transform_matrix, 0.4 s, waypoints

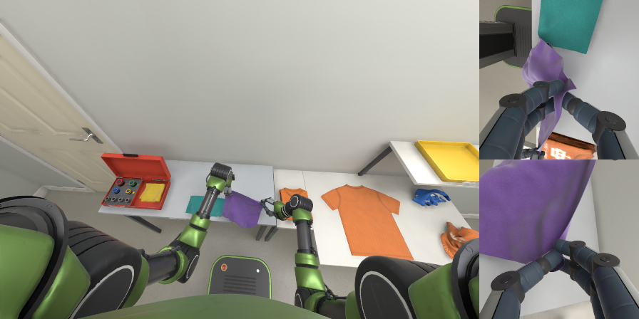R 440 -98 136, 49 66 -57, 71 9 70, 0, tips 0 -5 144, 12 3 147, -12 2 147. L 479 95 165, -23 -10 -97, 97 3 -24, 0, tips 0 4 145, 12 -3 148, -12 -5 147. Base. Camera 106 6 991, 59 5 -81, 8 -100 0
right matrix: -0.510 0.708 0.489 0.440 0.749 0.086 0.657 -0.098 0.423 0.701 -0.574 0.136; gripper: 0.000; thumb: 0.000 -0.005 0.144; index: 0.012 0.003 0.147; middle: -0.012 0.002 0.147
left matrix: -0.057 0.971 -0.232 0.479 0.994 0.033 -0.104 0.095 -0.093 -0.236 -0.967 0.165; gripper: 0.000; thumb: 0.000 0.004 0.145; index: 0.012 -0.003 0.148; middle: -0.012 -0.005 0.147
base: 0.000 0.000 0.000

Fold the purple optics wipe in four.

right matrix: -0.508 0.709 0.490 0.474 0.752 0.087 0.653 -0.102 0.421 0.700 -0.577 0.120; thumb: 0.000 0.015 0.133; index: 0.012 -0.015 0.138; middle: -0.012 -0.016 0.137
left matrix: -0.063 0.975 -0.213 0.510 0.993 0.040 -0.112 0.093 -0.101 -0.219 -0.971 0.149; thumb: 0.000 -0.016 0.133; index: 0.012 0.015 0.137; middle: -0.012 0.013 0.138
